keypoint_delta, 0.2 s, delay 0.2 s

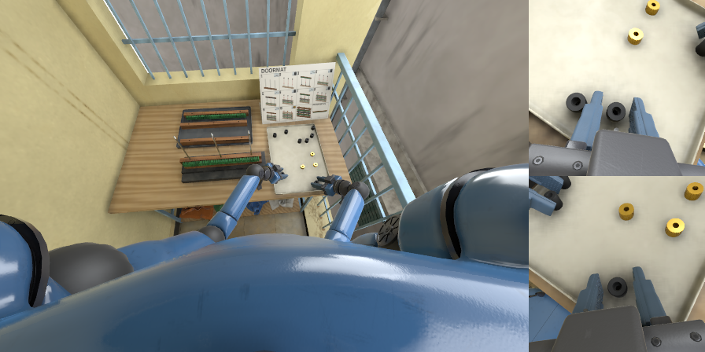R 268 822 371, -51 71 49, 70 0 72, 38. L 96 821 420, 61 71 36, 50 0 -86, 35. Base. Camera 848, 0 90 44, 100 0 0

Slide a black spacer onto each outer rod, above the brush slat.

R499502501526499526473499472 L500502500482499530517500471 B500500500
